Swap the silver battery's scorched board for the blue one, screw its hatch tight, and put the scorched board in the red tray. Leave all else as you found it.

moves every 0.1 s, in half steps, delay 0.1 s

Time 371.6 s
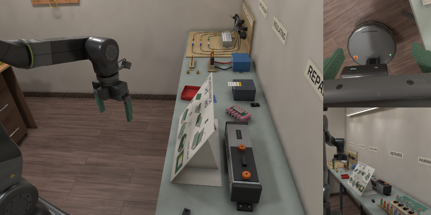C534 R453625427500600500586500449110e390532368

hold
B503500500
B510502500
B519504500
B529506500
B539507500
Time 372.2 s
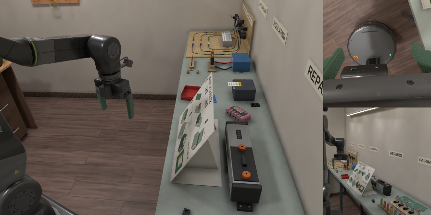C534 R454624432500600500586500449110e392532372

B548508500
B554509500
B559511500
B564512500
R499500501 B567512500
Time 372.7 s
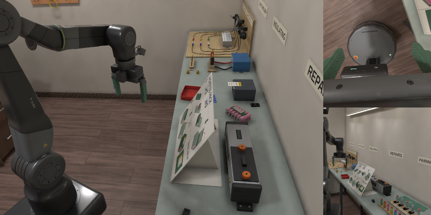C534 R463625455500600500586500449110e401532396

B569512500
B569513500
B568513501
B565512501
B560511500
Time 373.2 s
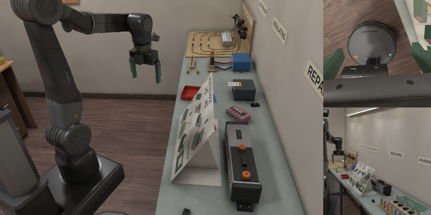C534 R476625490500600500586500449110e414532431

B555510500
B548509500
B540507500
B531505500
B522504500
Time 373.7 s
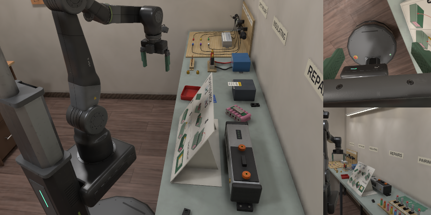C534 R486625519500600500586500449110e424532457

B513502500
hold
hold
hold
hold
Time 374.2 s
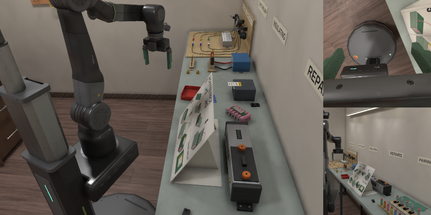C534 R488625522500600500586500449110e426532463

hold
hold
hold
R500474497500502500500
R506450492500508500500
R521442468500532500500
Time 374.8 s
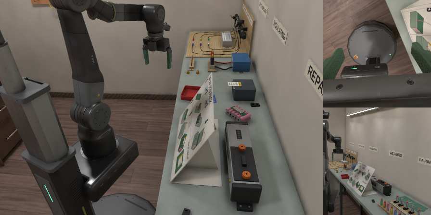C534 R488623523500600500586500449110e426532462

R541450442500560500500
R556468423500580500500
R563488416500588500500
R566498413500592500500
R564500411499592499500
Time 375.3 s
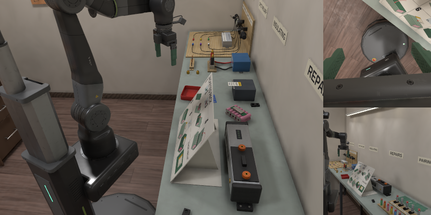C534 R499612507500600501546501411110e424532459

R564500411497592500500
R564500411497592500500
R566502413499594499500
R564502411499592499500
R564500411500592500500
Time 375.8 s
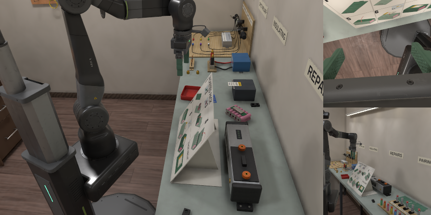C534 R517612484500600500463500407110e430532460

R564500414500592500500
R564500414499592499500
R564500414497592500500
R563500413497592500500
R563500413499592499500
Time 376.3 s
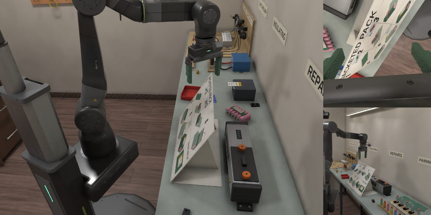C534 R532613463500600501409500459110e444534460

R563500413499592499500
R563498413499592499500
R563500413499592499500
R561500414499592499500
R563504416499592499500
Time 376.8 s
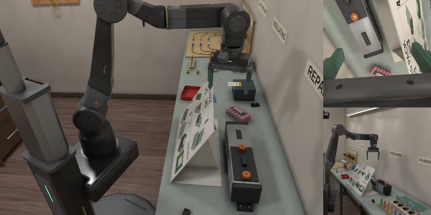C534 R551613437500600500413499549110e462540455

R563512416499590499500
R557534421500584500500
R549556432500572500500
R534570452499554499500
R521576468499536499500
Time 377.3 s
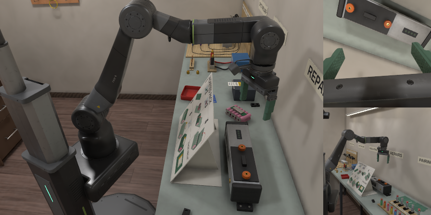C534 R567620415499600501473499596110e481550446

R511582483499520499500
R506584492499510499500
R500574497
R499556499
R499532501500500500500
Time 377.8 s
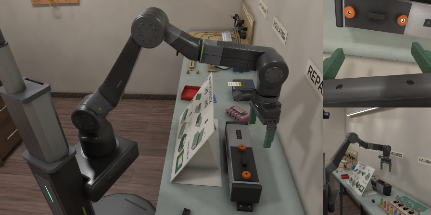C534 R571641410500600500492500600110e488556443

R499510501
hold
hold
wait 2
R496496501
hold
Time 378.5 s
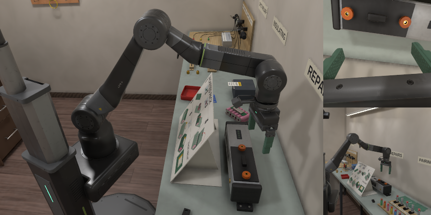C534 R571645410500600500492500600110e489557443

hold
hold
R493514516500492500460
R486532534500482500460
R478548549500472500460
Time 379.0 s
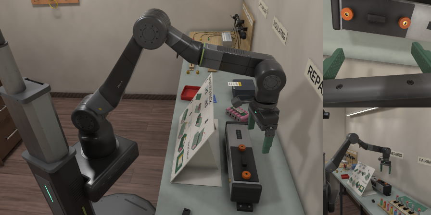C534 R570646411500600500490500599110e489556443

R476556555500468500460
R477560554500470500460
R481556547501474499476
R487550530501482499500
R491542517500490500500
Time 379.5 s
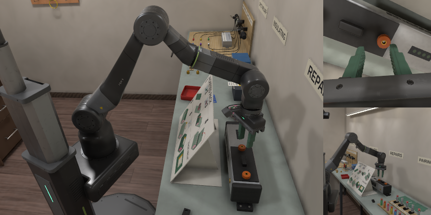C534 R565661424500600500465500594040e488556449

R496536507
R497528503
R499518499
R499508499
R497502500
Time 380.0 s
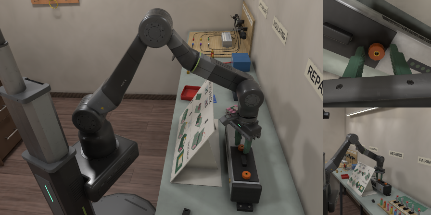C534 R564669427499600500460500592040e492558450

hold
R499498501500500500460
hold
hold
hold
hold
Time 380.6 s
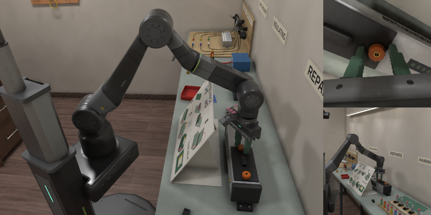C534 R564670427499600500461500592028e492558449

hold
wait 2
R497498500500450500500
R497498500500400500500
R497498500500380500500
R497498500500378500500
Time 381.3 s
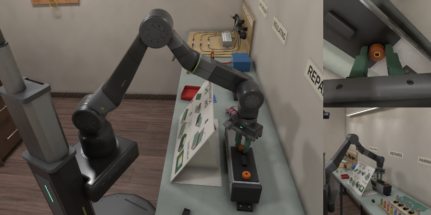C534 R564670427500600500431500573026e492558449

R497498500500378500500
R497498500500378500500
R497498500500378500500
R497498500500376500500
R497498500500376500500
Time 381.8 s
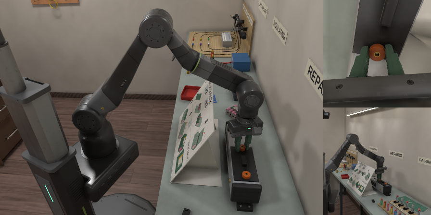C534 R564670427500600500404500470026e492558450

R497498500500378500500
R497498500500378500500
R497498500500378500500
R497498500500378500500
R497498500500378500500
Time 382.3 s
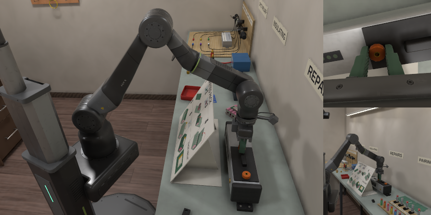C534 R564670427500600500485500401026e491558449

R497498500499378501500
R497498500499376501500
R497498500500376500500
R497498500500378500500
R497498500500378500500
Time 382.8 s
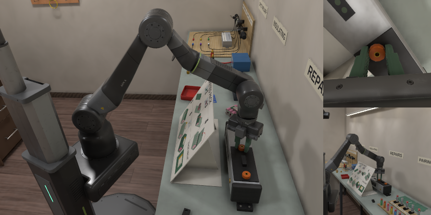C534 R564670427500600500576500435026e491558449

R497498500500378500500
R497498500500378500500
R497498500500376500500
R497498500500376500500
R497498500500386500510
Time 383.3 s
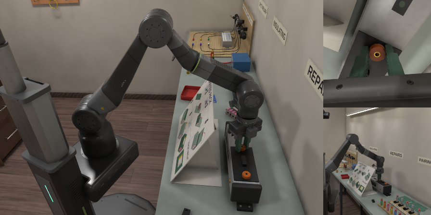C534 R564670427500600500587500550026e492558449

R497498500500428500508
R497498500500472500500
hold
hold
hold
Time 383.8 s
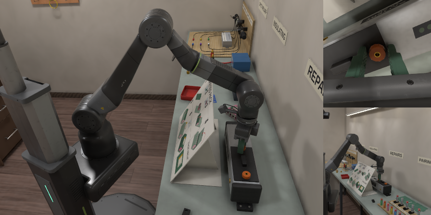C534 R564670426500600500547500588034e492558449

R499500501499508499500
R499500501499550499500
R499498501500596500500
R499498499500618500500
R497498500500622500500
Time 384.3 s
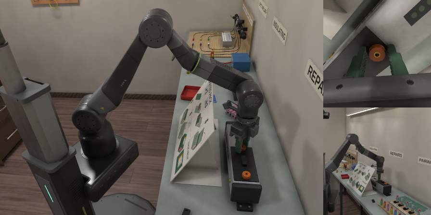C534 R564670427500600500582500557034e492558450

R497498500500622500500
R499498501500622500500
R499500501500622500500
R499500501500622500500
R497498500500622500500
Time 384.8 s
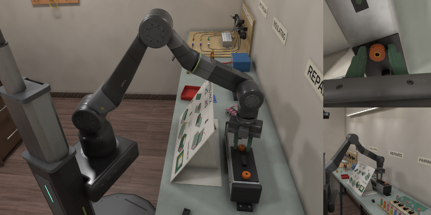C534 R564670427500600500588500452034e492558449

R497498500500624500500
R497498500500624500500
R499498501500622500500
R500498500500622500500
R499498501500622500500
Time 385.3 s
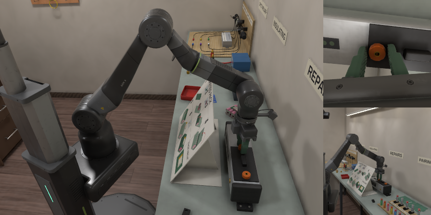C534 R564670427500600500494500400034e492558449

R497500500500622500500
R497500500500622500500
R497498500500622500500
R499498501499622499500
R499498501499622499500
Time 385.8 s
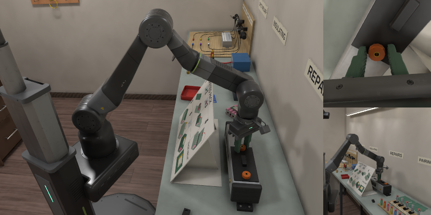C534 R564670427500600500408500462034e492558449

R497498500500624500500
R499498499500624500500
R499500499500622500500
R499500501500622500500
R499498501500614500466
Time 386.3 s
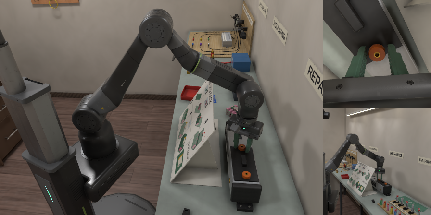C534 R564670426499600500425500567034e492558449

R499498501499572499500
R497498500499528499500
hold
hold
hold
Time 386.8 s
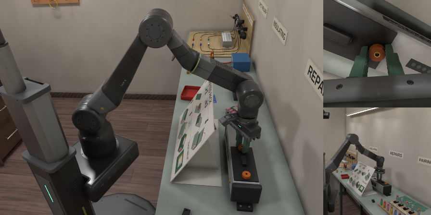C534 R564670426500600499461500592026e492558450

R499498501500492500500
R499498501500450500500
R499498501500404500500
R499498501501382501500
R499498501501378501500
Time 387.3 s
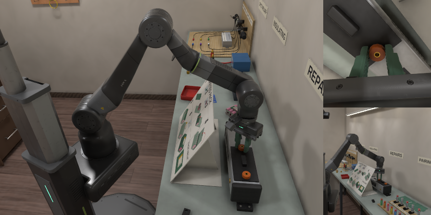C534 R564670426500600500424500565025e491558450

R497498500501378501500
R497498500501378501500
R497498500500378500500
R497498500500376500500
R496498501499376501500
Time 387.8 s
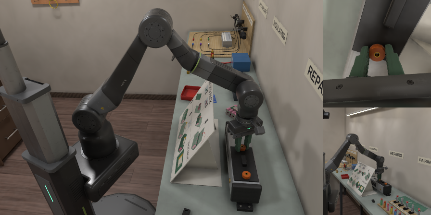C534 R565670426500600500408500460025e491558449

R496498501499378501500
R496498501499378501500
R497498500499378501500
R497498500499378501500
R497498500499378501500
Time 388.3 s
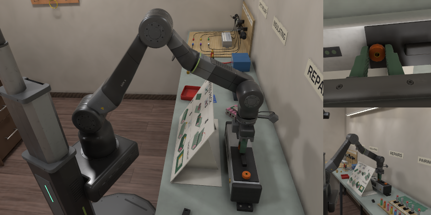C534 R565670427500600501496501400025e491558449

R497498500499376501500
R497498500497376500500
R497498500499378499500
R497498500500378500500
R497498500500378500500
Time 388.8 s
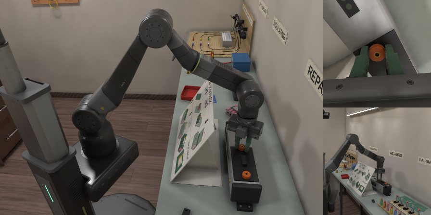C534 R564670427500600500588500453025e492558449

R497498500500378500500
R497498500500376500500
R497498500500376500500
R497498500500378500500
R497498500500386500510
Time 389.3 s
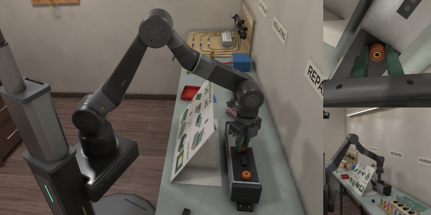C534 R564670427500600500586500550025e492558449

R497498500500428500508
R497498500500472500500
hold
hold
hold
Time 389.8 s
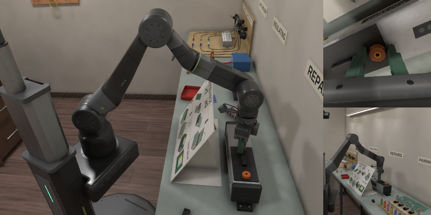C534 R564670427500600500547500588033e491558450

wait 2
R499500501500550500500
R499500501500600500500
R499498501500620500500
R499498499499622499500
R499498499499622499500
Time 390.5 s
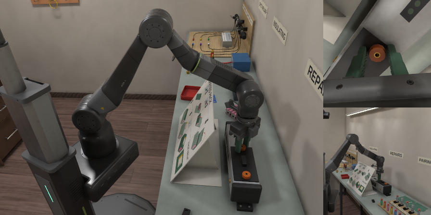C534 R564670427499600500588501548033e492558449

R497498500500622500500
R499498501500624500500
R499498501500624500500
R499500501500622500500
R497498500500622500500
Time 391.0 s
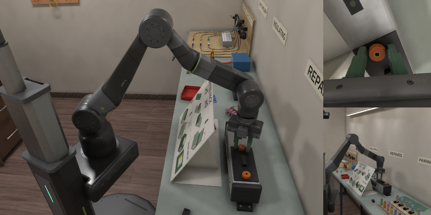C534 R564670427500600500581500442033e492558449

R497498500500622500500
R497498500499622499500
R499500501499622499500
R499498501500622500500
R497498500500622500500
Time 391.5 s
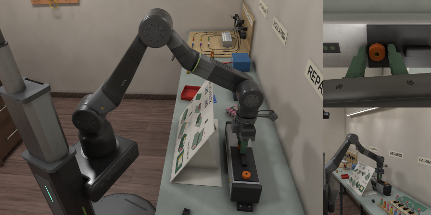C534 R564670427500600500483499401033e491558450

R499498499500624500500
R499500501501624499500
R499500501501622499500
R497498500500622500500
R497498500500622500500
